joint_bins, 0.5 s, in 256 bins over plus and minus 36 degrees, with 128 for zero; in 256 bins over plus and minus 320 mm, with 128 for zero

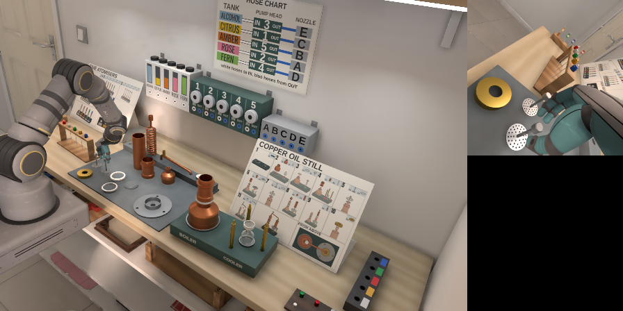R joints -10 45 8 100 60 32 -117, 462 228 830, 0 0 -100, 17 99 0, 29, tips 13 18 105, 20 60 105, 5 60 106. Torso joints 572. Base. Camera -276 -867 1590, 73 48 -49, 59 -81 9

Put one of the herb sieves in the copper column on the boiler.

128 128 128 128 128 127 128 65 128 130 128 128 126 128 128 126 128 128 128 128 128
